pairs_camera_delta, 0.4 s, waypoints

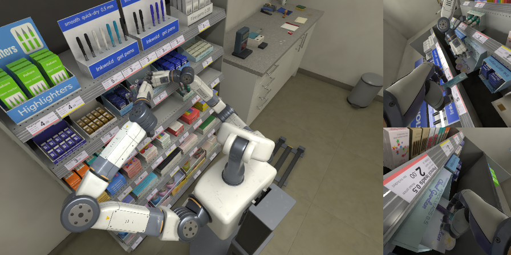R -235 -268 1153, -76 -40 51, -64 58 -50, 7, tips 18 31 107, 18 61 108, 6 44 66, -10 42 59, -22 41 53. L -238 -152 880, -76 -37 53, -63 60 -49, 7, tips 18 -31 107, 18 -61 108, 6 -45 62, -10 -43 56, -22 -42 51. Base. Camera 1965, -3 -66 -75

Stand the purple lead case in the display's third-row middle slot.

R: position x=+0 y=+4 z=+1 rotation rx=+1.3 ry=+1.2 rz=+1.0 grip=-4 thumb thumb_x=+0 thumb_y=+1 thumb_z=-1 index index_x=+1 index_y=-4 index_z=-2 middle middle_x=+0 middle_y=+0 middle_z=-1 ring ring_x=+0 ring_y=+0 ring_z=+0 little little_x=+1 little_y=+0 little_z=-1 | L: position x=+0 y=+0 z=+0 grip=-7 thumb thumb_x=-2 thumb_y=-3 thumb_z=-2 index index_x=+2 index_y=+6 index_z=-3 middle middle_x=+0 middle_y=+0 middle_z=+0 ring ring_x=+0 ring_y=+0 ring_z=+0 little little_x=+0 little_y=+0 little_z=+0 | base forward=+0 left=+0 turn_left=+0.0
